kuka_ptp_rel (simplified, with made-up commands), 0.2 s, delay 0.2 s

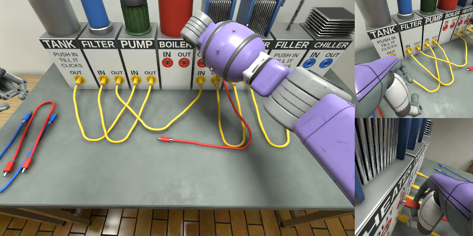R joints 90 9 -64 56 20 -105 129, 660 -158 122, 33 -1 -95, -1 -100 0, 3, tips 17 34 106, 19 59 109, 6 45 62, -10 44 55. L joints 32 72 5 93 98 -82 5, 425 397 192, -26 -41 -87, -96 18 21, 16, tips 17 -25 106, 17 -69 108, 6 -43 74, -10 -40 66. Torso joints 470. Base. Head 0 52. Camera 142 0 502, 62 0 -79, 0 -100 0

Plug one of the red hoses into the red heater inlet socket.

R: GRIP(0.0)
R: SET_thumb({thumb_x 1.0, thumb_y 4.2, thumb_z -4.2})
R: SET_index({index_x 1.5, index_y -4.2, index_z -4.2})
L: GRIP(16.0)
